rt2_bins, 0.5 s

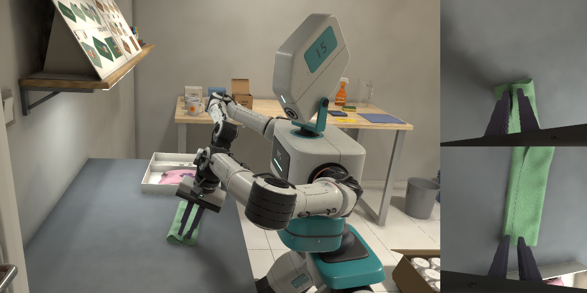R 386 -98 29, 32 2 -95, 94 -16 31, 16. L 433 111 30, 28 -14 -95, 92 -22 31, 16. Base. Camera 451 1064 632, -10 -94 -33, -99 9 5

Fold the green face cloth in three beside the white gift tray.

0 106 129 137 130 151 144 223 107 133 134 132 148 106 224 128 128 128
